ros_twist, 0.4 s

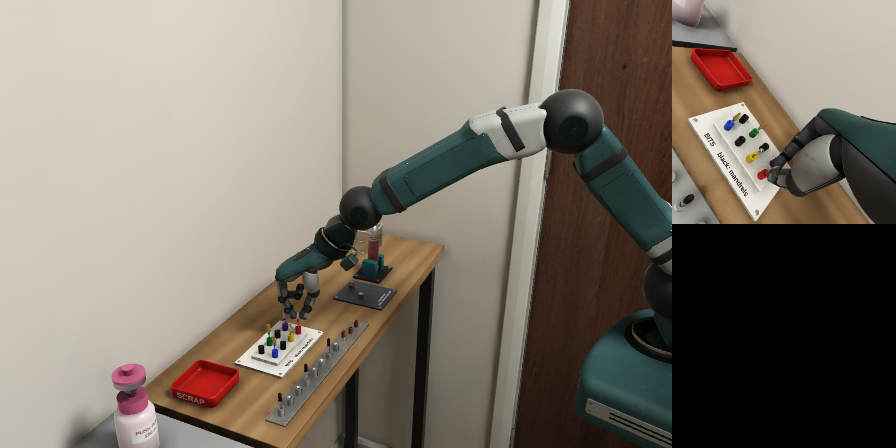R 596 356 57, 0 0 -100, 85 53 0, 0, tips 15 38 124, 16 56 125, 6 43 70. Camera -141 1071 661, 62 -69 -39, -74 -67 0

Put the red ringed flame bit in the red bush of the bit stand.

twist: {linear: {x: 0.001, y: 0.001, z: -0.006}, angular: {x: 0.00, y: 0.00, z: 0.00}}
gripper: {position: 0.003}
thumb: {thumb_x: 0.000, thumb_y: -0.014, thumb_z: 0.001}
index: {index_x: -0.002, index_y: 0.014, index_z: 0.000}
middle: {middle_x: 0.000, middle_y: 0.000, middle_z: 0.000}
